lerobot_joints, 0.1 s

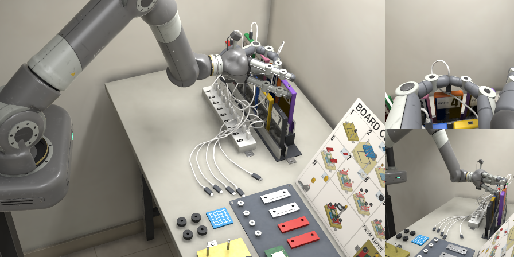R joints -31 52 10 105 54 -83 97, 734 379 234, 98 17 -5, 17 -99 -3, 0, tips 0 -12 159, 30 126 156, 0 7 161, -30 126 156. Torso joints 844. Base. Camera 361 -1024 1251, 7 74 -67, 100 -9 1
{"j1.pos": -31.1, "j2.pos": 51.8, "j3.pos": 10.3, "j4.pos": 104.8, "j5.pos": 53.7, "j6.pos": -82.6, "j7.pos": 96.9, "grip.pos": 0, "thumb_x.pos": 0.0, "thumb_y.pos": -12.3, "thumb_z.pos": 158.6, "index_x.pos": 30.3, "index_y.pos": 126.0, "index_z.pos": 155.7, "middle_x.pos": 0.0, "middle_y.pos": 6.7, "middle_z.pos": 161.3, "ring_x.pos": -30.3, "ring_y.pos": 125.9, "ring_z.pos": 155.8, "t1.pos": 843.9, "forward.pos": 0.0, "left.pos": 0.0, "turn_left.pos": 0.0}

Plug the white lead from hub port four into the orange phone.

{"j1.pos": -31.1, "j2.pos": 53.0, "j3.pos": 10.3, "j4.pos": 105.0, "j5.pos": 53.9, "j6.pos": -82.9, "j7.pos": 97.5, "grip.pos": 0, "thumb_x.pos": 0.0, "thumb_y.pos": 6.9, "thumb_z.pos": 144.5, "index_x.pos": 30.3, "index_y.pos": 125.9, "index_z.pos": 155.7, "middle_x.pos": 0.0, "middle_y.pos": -22.2, "middle_z.pos": 136.8, "ring_x.pos": -30.3, "ring_y.pos": 126.4, "ring_z.pos": 155.8, "t1.pos": 843.1, "forward.pos": 0.0, "left.pos": 0.0, "turn_left.pos": 0.0}
